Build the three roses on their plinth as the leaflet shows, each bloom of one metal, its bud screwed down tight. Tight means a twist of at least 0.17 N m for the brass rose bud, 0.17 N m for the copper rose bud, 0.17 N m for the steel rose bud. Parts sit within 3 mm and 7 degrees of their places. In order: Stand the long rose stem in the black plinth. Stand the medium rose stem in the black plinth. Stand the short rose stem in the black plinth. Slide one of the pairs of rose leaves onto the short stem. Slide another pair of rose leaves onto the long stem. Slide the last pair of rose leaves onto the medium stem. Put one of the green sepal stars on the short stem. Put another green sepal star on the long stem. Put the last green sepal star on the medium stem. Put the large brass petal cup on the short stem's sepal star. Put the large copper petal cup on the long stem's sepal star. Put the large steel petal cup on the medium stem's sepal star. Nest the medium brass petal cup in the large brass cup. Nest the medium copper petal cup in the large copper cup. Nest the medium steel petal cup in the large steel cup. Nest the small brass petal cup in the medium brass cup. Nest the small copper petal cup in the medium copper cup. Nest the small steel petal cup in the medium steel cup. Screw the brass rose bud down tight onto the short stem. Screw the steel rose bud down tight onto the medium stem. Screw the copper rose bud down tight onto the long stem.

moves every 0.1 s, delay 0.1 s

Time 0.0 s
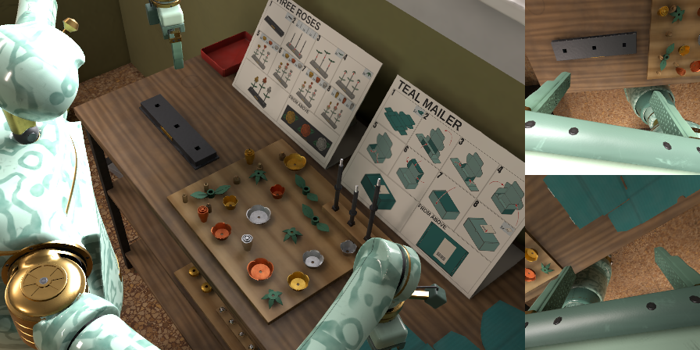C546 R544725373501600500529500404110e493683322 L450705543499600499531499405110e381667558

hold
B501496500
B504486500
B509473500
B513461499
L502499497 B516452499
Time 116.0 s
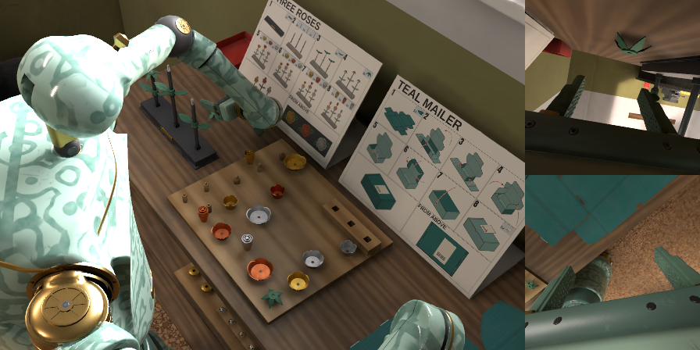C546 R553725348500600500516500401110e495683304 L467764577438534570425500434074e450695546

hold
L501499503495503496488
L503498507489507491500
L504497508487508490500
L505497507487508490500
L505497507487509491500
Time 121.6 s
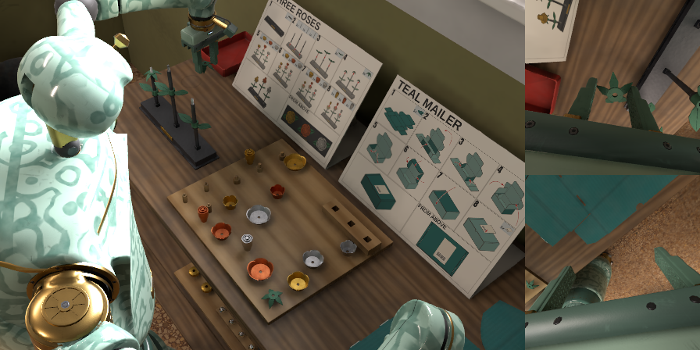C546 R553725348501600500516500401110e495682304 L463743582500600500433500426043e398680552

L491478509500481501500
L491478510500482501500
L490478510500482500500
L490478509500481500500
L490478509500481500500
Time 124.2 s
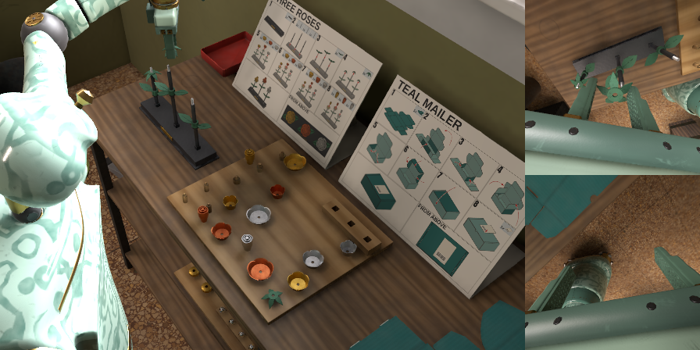C546 R546725316501600500516500401110e488682273 L445717561499600500505500400043e389678520

hold
hold
hold
hold
hold
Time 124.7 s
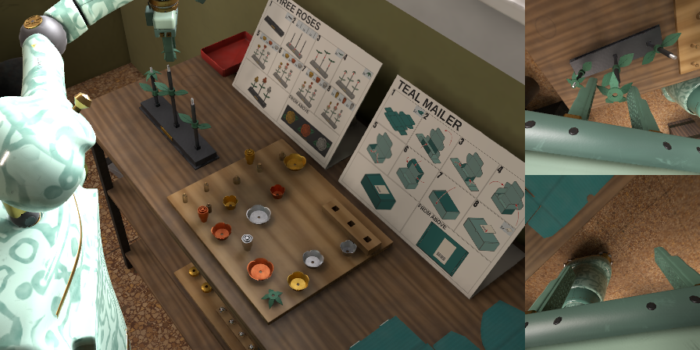C546 R546725315501600500516500401110e488682271 L445718560499600500505500400043e389678519

hold
L497507498
L494513495
L494516495500501500500
L496515496
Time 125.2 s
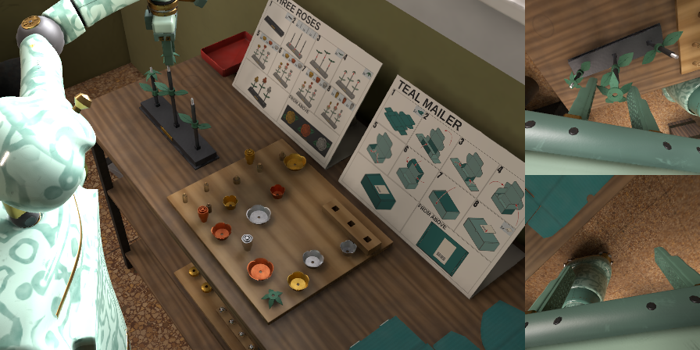C546 R546725315500600500516500401110e488682271 L444721560499600500505500400043e387678518

L498511498
L499507500
L499505500
L499505500
L499507500
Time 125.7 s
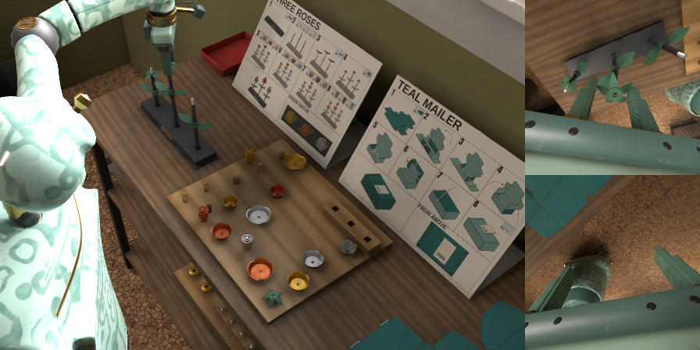C546 R546725315501600500516500401110e488682271 L443727559499600499504499400043e385678518

L500508500
L500509500
L500508499
L499505499
hold
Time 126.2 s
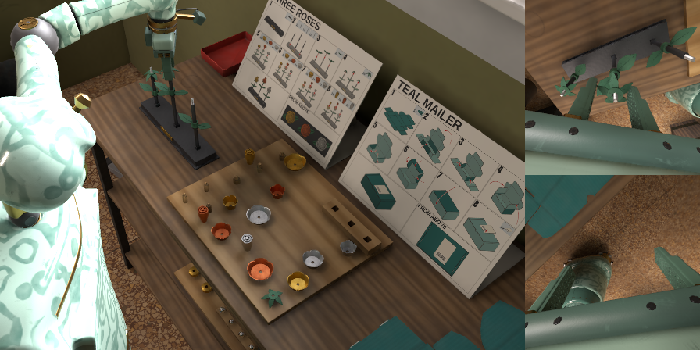C546 R546725315500600500516500401110e488682271 L443731559499600499504499400043e385678518

L500500500
hold
hold
hold
L499500500501500500520
hold
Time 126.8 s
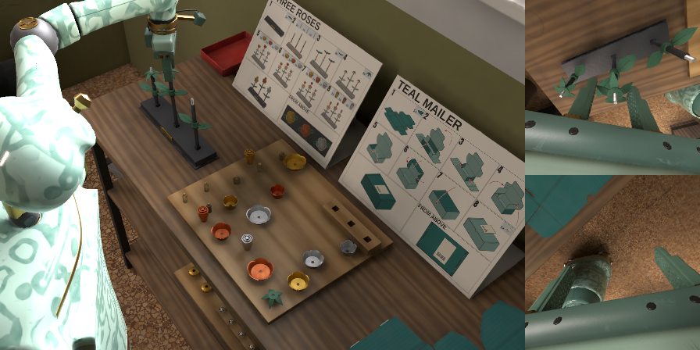C546 R546725315500600500516500401110e488682271 L443731559499600500504500400043e385678518

hold
hold
L500492500
L500480500
L502475498499503500500
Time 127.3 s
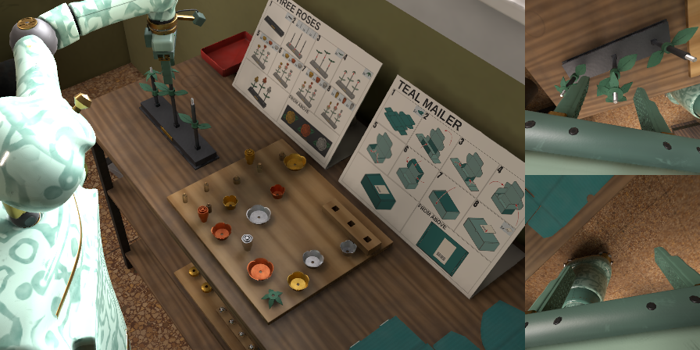C546 R546725315500600500516500401110e488682271 L443730559499600500504500400063e384678517

L505479496499508500500
L513488489500512500500
L524497478500516500500
L529505467500519499500e508505503
L528511460500520499500
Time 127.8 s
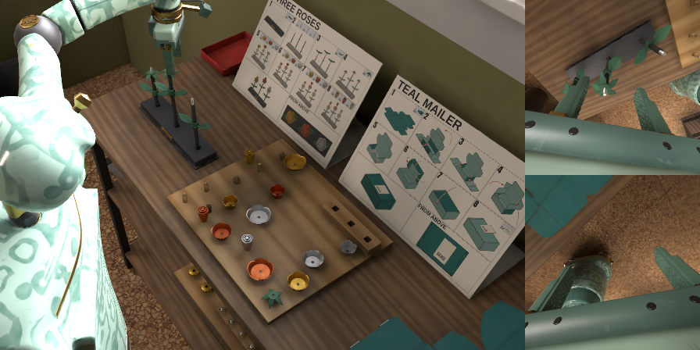C546 R546725315501600500516500401110e488682271 L449722554499600500487500401063e387677518

L520516462500519499500
L511521472500519500500
L504518483499515500500
L501508493499507500500
hold
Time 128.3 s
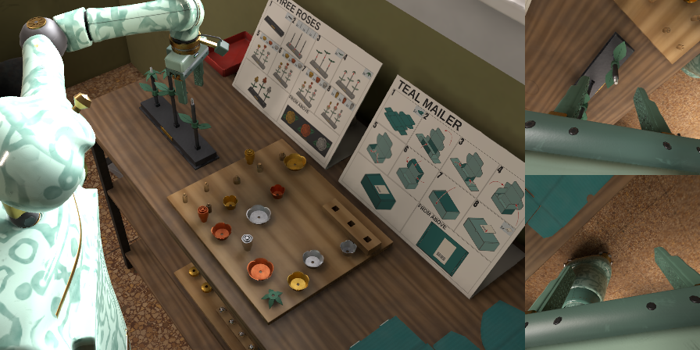C546 R546725315500600500516500401110e488682271 L458731537500600500454500411063e389679519

hold
hold
L499512500500500499473
L499524500
L499531500500500500500
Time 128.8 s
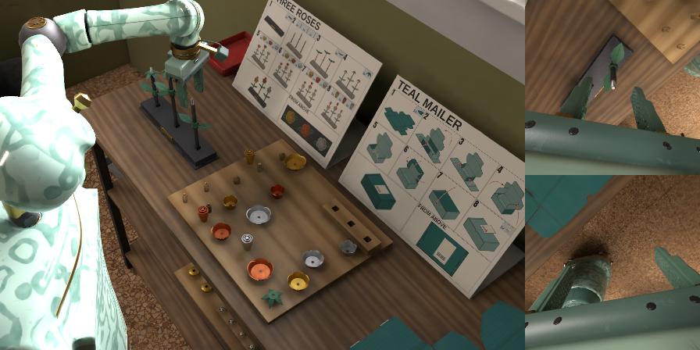C546 R546725315501600500516500401110e488682271 L458734537500600500453500412040e388679519

L500532500
L500530499
L500526499
L500519500
L499512500
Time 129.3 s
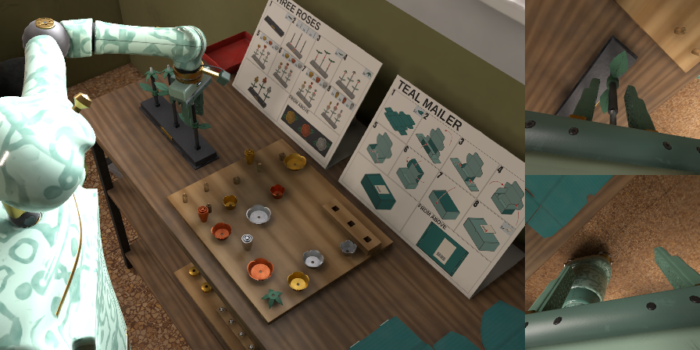C546 R546725315501600500516500401110e488682271 L458750537500600500453500412036e390679519

L499506499
hold
L500499500
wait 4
L499499499
hold
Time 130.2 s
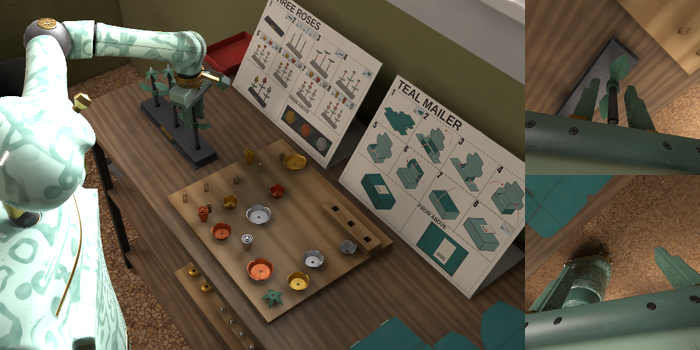C546 R546725315501600500516500401110e488682271 L458753537500600500453500412036e390680519

hold
hold
L500499500500500500475
hold
L500500500
hold
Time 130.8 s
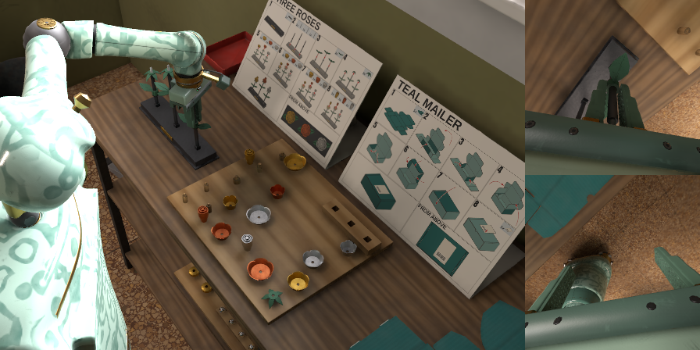C546 R546725315501600500516500401110e488682271 L458752536500600500453500412017e390680519

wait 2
L500500500500499500500
L500500500500496500500
L499500500500494500500e498503500
L499500500500494500500
L500500500500495500500
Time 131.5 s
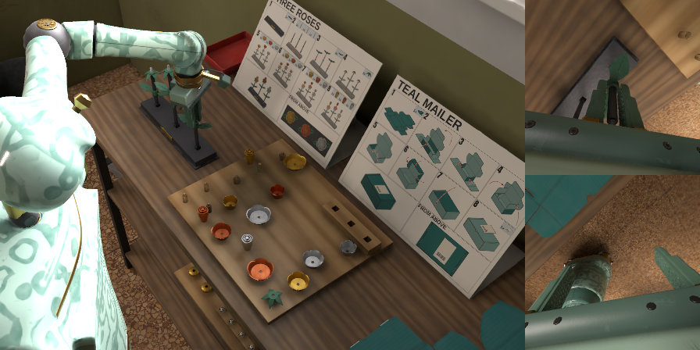C546 R546725315500600500516500401110e488682271 L458752536500600500458500409017e390680519

hold
hold
hold
L499500500500500500540
L499500500500500500540
L500499500500500500524
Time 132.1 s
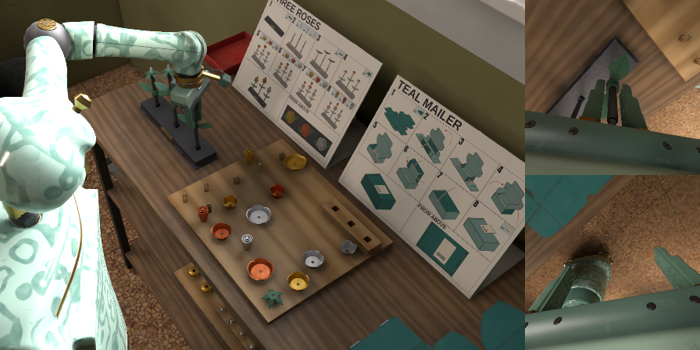C546 R546725315501600500516500401110e488682271 L458752536500600500461500408038e390680519

L500499500
L500492500
L499479500
L499466499
L499459499
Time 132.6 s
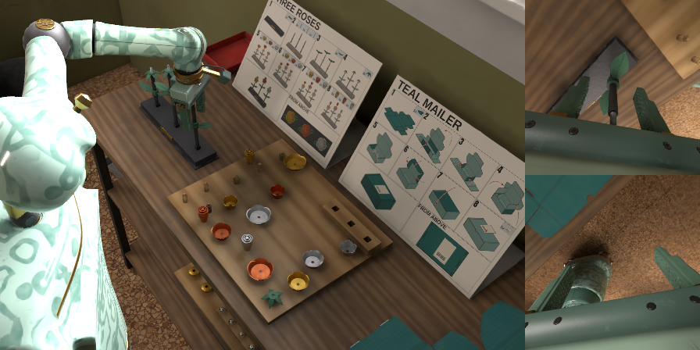C546 R546725315500600500516500401110e488682271 L458748537500600500462500408062e389680519

L501462499
L503471498
L510484490500500500500
L521497478
L528506467500499500500
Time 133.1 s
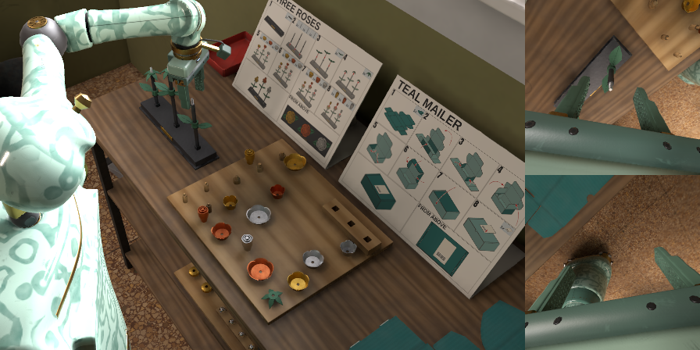C546 R546725315501600500516500401110e488682271 L460732535500600500462500408062e389678519

L530511459
L528512454500499500500
L526512452
L524513451499499499500
L522513450
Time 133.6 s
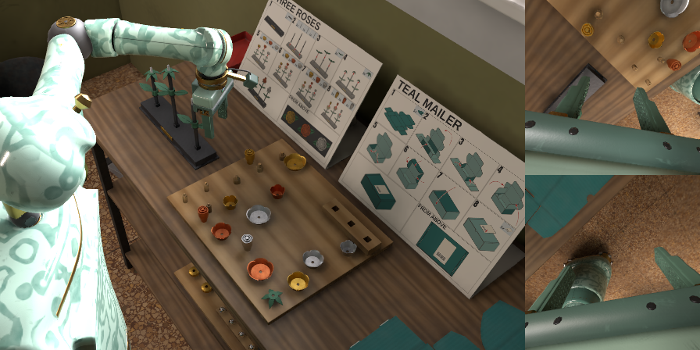C546 R546725315501600500516500401110e488682271 L475737513500600501463501407062e404681522

L520513449500499500500e535504500
L519513449500499500500e539504497
L519513449
L517515448499499499500
L516515448
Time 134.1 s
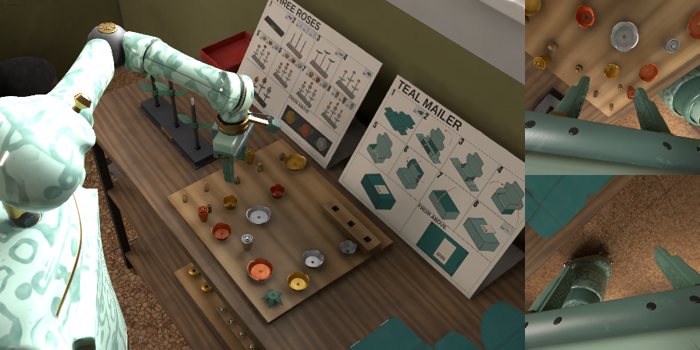C546 R546725315501600500516500401110e488682271 L486745485500600500465500406062e424684521

L515515448
L515515448500499500500
L515516448
L515516448
L515517450499499499500
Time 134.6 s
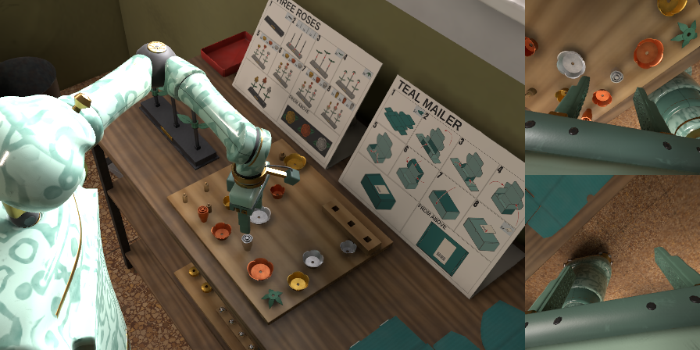C546 R546725315501600500516500401110e488682271 L495753457500600501467501406062e448690511

L515518450
L516519450499499499500
L515518457
L513515467500499499500
L509510480
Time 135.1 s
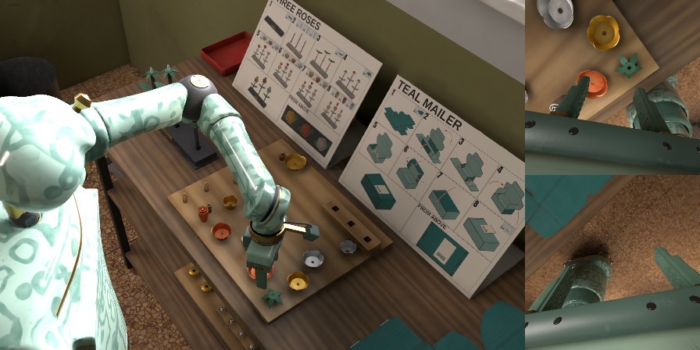C546 R546725315500600500516500401110e488682272 L503763431500600500468500405062e468698493

L504504492
L500501499499500500500
hold
hold
L500499500
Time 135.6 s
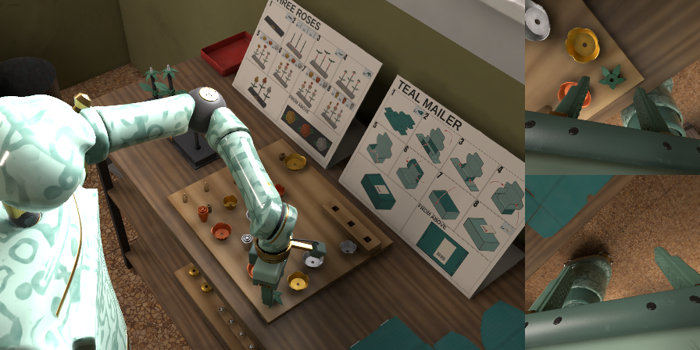C546 R546725315501600500516500401110e488682271 L505766426500600500469500405062e471700489

hold
L499504500
L498512499
L498518499500499500500
L499520499
L499518499
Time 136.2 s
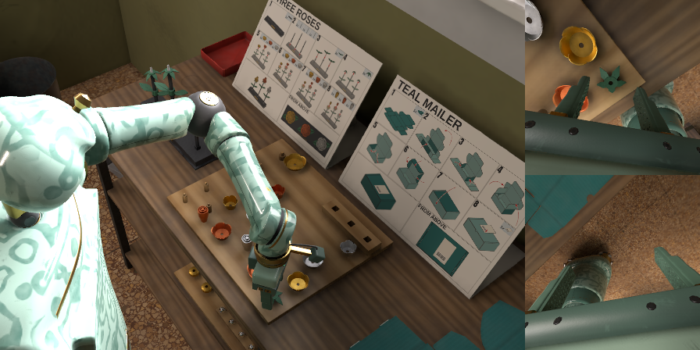C546 R546725315500600500516500401110e488682271 L505771425500600500469500405062e471702488

L500513500
L499508500
hold
hold
hold
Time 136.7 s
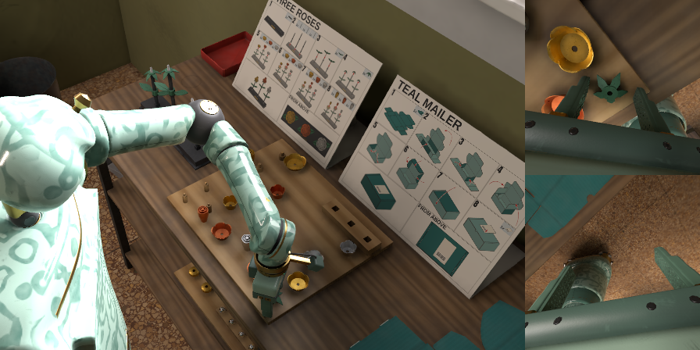C546 R546725315501600500516500401110e488682271 L505777425500600500470500405062e470706487

L499501500501500500478
hold
hold
L500501502500500500500
L500494502
L500482501500500500495
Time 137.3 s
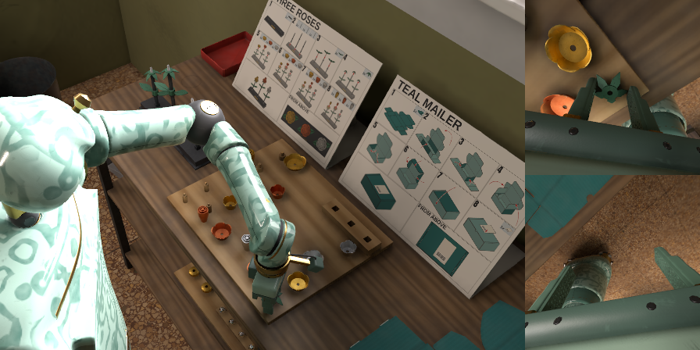C546 R546725315500600500516500401110e488682271 L504777425500600500470500405043e470706487

L499474502500498500500
L496474507500495500500
L493473516500492500500
L489469528500490500500
L486467537500489500500
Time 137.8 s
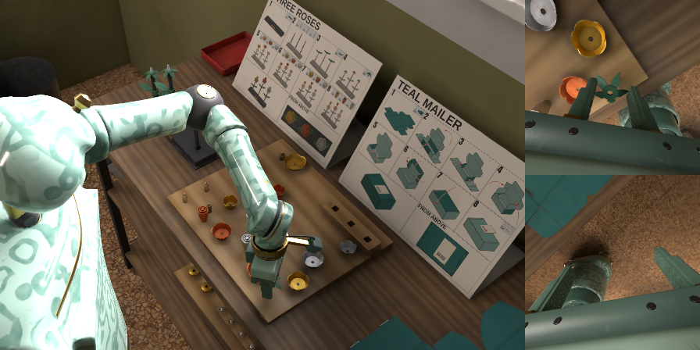C546 R546725315500600500516500401110e488682271 L503765429501600500476500403043e469698492

L484467542500489501500
L484468543500489501500
L484469545501489501500
L484470546501488501500
L483472547500488501500
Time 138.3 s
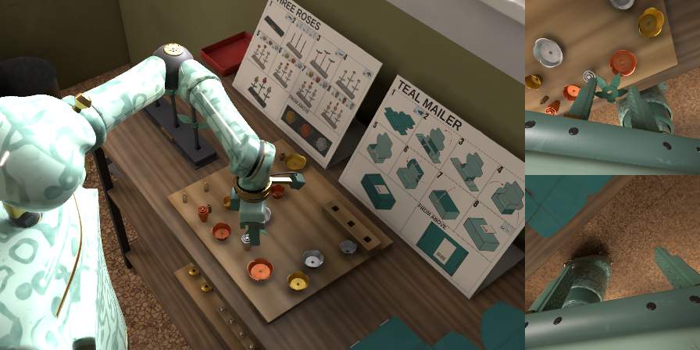C546 R546725315500600500516500401110e488682271 L495748450501600500496500400043e453686509

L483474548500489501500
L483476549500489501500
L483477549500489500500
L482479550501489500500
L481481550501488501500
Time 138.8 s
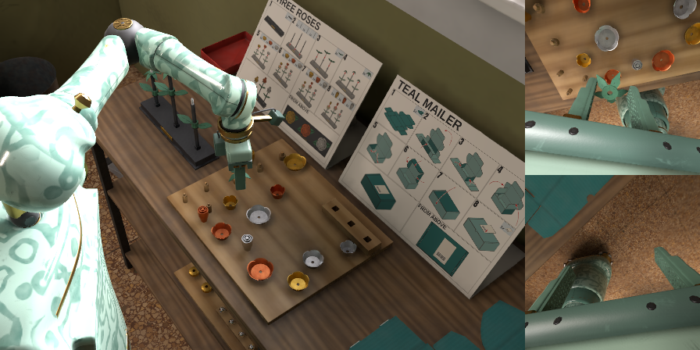C546 R546725315500600500516500401110e488682271 L487734476501600499517499402043e428679520

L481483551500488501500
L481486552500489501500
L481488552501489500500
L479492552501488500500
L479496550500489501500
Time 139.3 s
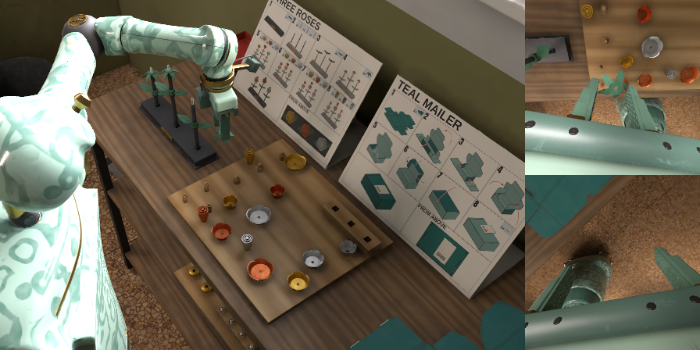C546 R546725315500600500516500401110e488682271 L477726503501600500538500407038e408679522

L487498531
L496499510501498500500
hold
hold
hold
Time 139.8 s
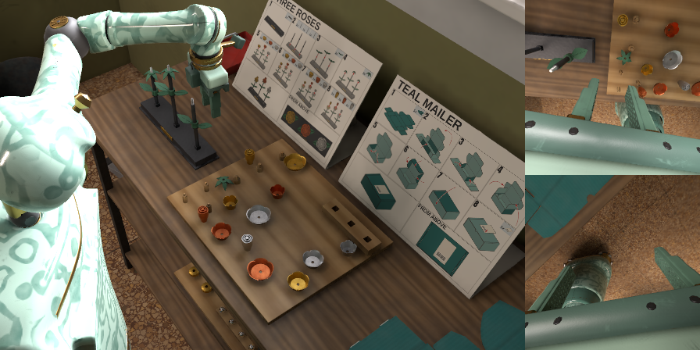C546 R546725315500600500516500401110e488682271 L472724516500600500547500412038e400680521

L501510498500507500524
L502521496500515500500
L503527495500517500500
L503528495500517500500
L503528495500518500500
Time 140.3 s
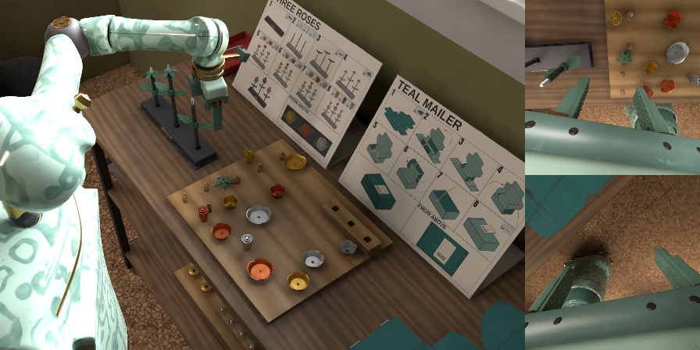C546 R546725315500600500516500401110e488682271 L473732515500600500531500405062e401680521

L503528494500518500500
L503528494500517500500
L503529495500517500500
L503528495500517499500
L503528495500517499500
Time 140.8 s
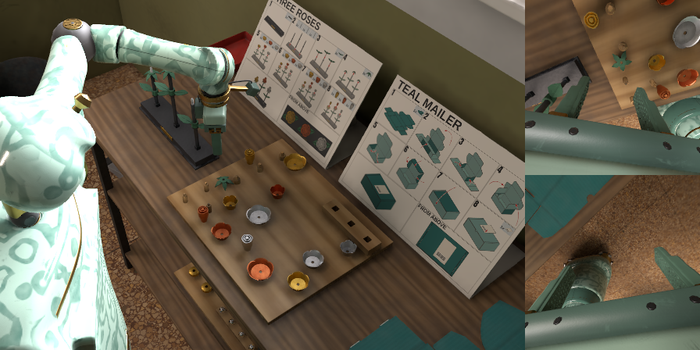C546 R546725315501600500516500401110e488682271 L474748512499600500499500400062e404682522

L503528495500517500500
L503528495500517500500
L502525495500517499500
L502521496500516499500
L501512497501510500500
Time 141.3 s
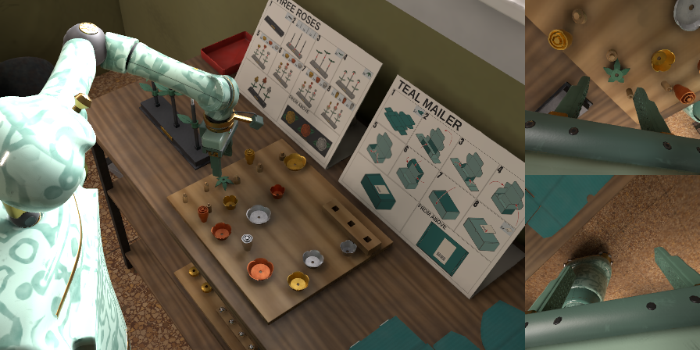C546 R546725315500600500516500401110e488682271 L476763509500600500467499406062e409684522

hold
hold
hold
L500508500499500499500
L500516500
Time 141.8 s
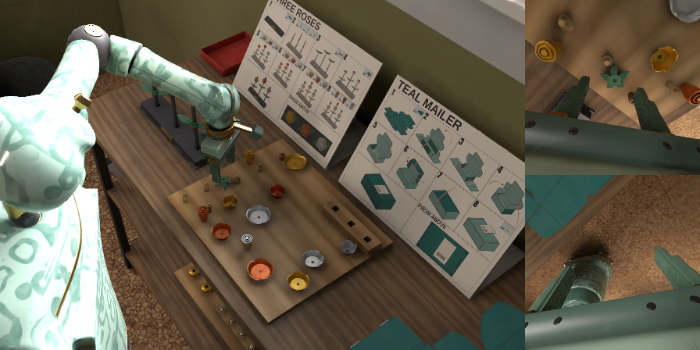C546 R546725315501600500516500401110e488682271 L476766509500600500458500409062e411685522

L499520500500501500500
L499518500
L499514500
L500510500
hold
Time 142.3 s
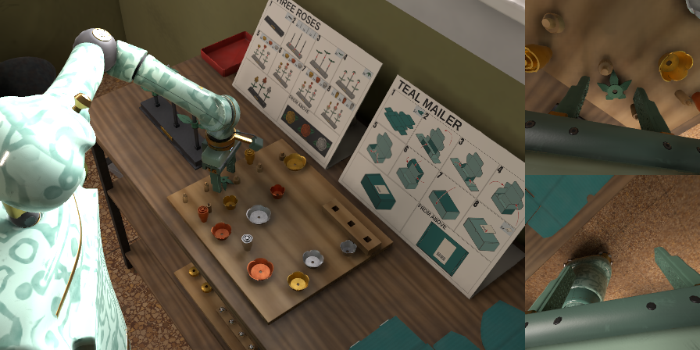C546 R546725315500600500516500401110e488682271 L476775509500600500457500410062e413687521

L499501500
L499501500
hold
hold
L499501500500500500478
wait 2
L500500500500500500505
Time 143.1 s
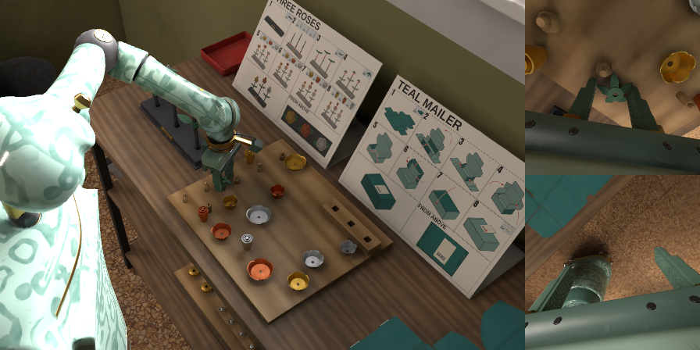C546 R546725315500600500516500401110e488682271 L476777508500600499457499409043e414687521

hold
hold
hold
hold
L500500500500500500491
hold
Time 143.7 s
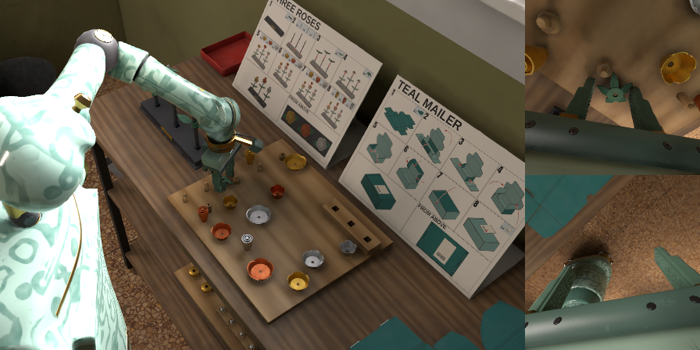C546 R546725315501600500516500401110e488682271 L476777508500600499457499409048e414688521

hold
hold
L499493500500500500495
L499480500
L499470500500499500500
L500465501500496500500
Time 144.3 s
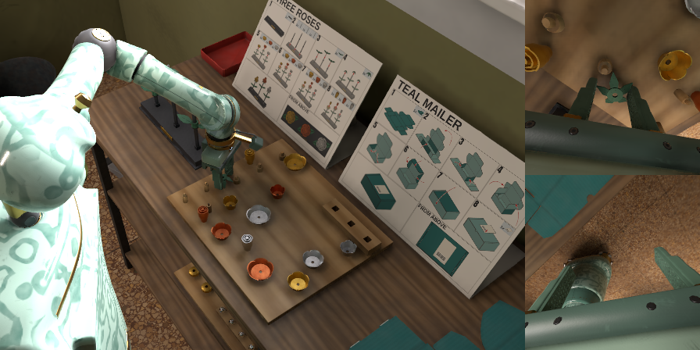C546 R546725315500600500516500401110e488682271 L476773508500600499457499409043e412686522

L499461505500493500500
L497455510500491500500
L495450515500489500500
L493449519500488500500
L490450524500488501500
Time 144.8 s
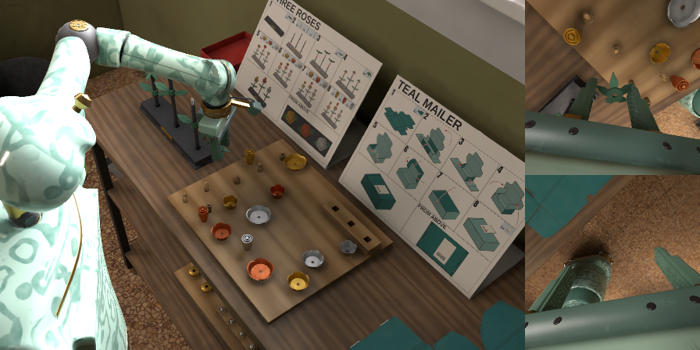C546 R546725315500600500516500401110e488682271 L475750512501600500470500405043e404682522

L487454529500488501500
L482462535500488501500
L477474540500489500500
L475486539500488500500
L478498531500488500500
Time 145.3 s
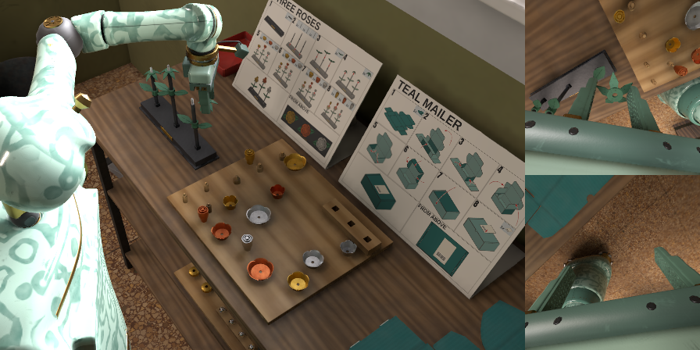C546 R546725315500600500516500401110e488682271 L467729529501600500491500400043e395679520

L484504520501491501500e490504499
L492503509501495501500e496504499
hold
L500500500500500500500
hold
